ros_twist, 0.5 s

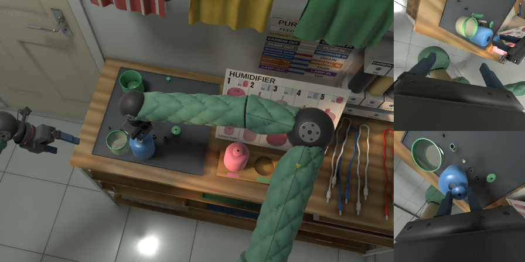R 654 28 159, 0 0 -100, 70 -71 0, 34. L 605 277 217, -1 -58 -82, 0 -82 58, 104. Base. Camera 147 -117 1330, 39 -3 -92, -8 -100 0

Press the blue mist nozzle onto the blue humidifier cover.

right_twist: {linear: {x: -0.008, y: 0.025, z: -0.012}, angular: {x: 0.00, y: 0.00, z: 0.00}}
right_gripper: {position: 0.024}
left_twist: {linear: {x: 0.000, y: -0.001, z: 0.000}, angular: {x: 0.00, y: 0.00, z: 0.00}}
left_gripper: {position: 0.104}
cmd_vel: {linear: {x: 0.000, y: 0.000}, angular: {z: 0.000}}
